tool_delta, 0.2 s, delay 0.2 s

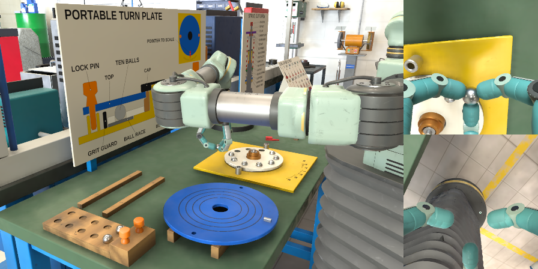R 593 255 1085, 0 100 0, 90 0 -44, 40, tips 0 -28 133, 24 14 133, -24 13 133. L 52 362 966, 1 100 0, -100 1 9, 14, tips 0 16 132, 13 -7 132, -13 -7 132. Base. Camera 424, 0 31 95, 100 -1 0

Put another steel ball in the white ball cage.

R500500500500500500499t500499499i500500500m500500500 L410446510500499500486t500497498i494504496m506503496 B500500500
